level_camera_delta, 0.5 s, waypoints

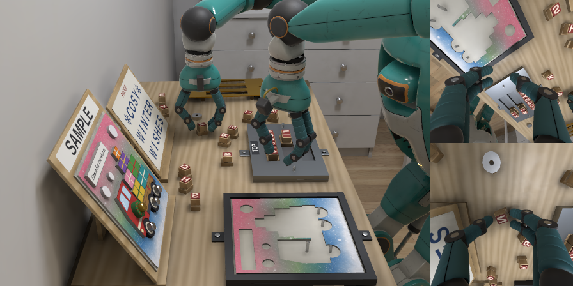R -35 529 1040, 1 100 0, 100 -1 6, 28, tips 0 -23 145, 12 22 147, -12 23 147. L 115 454 783, -1 100 1, -78 -2 62, 29, tips 0 24 145, 12 -22 147, -12 -22 147. Base. Camera 1408, 0 49 87, 100 1 0

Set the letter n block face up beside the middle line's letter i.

R500500500500500500485t500510498i500491498m500490498 L500500500500500500499t500500501i500500500m500501499 B500500500
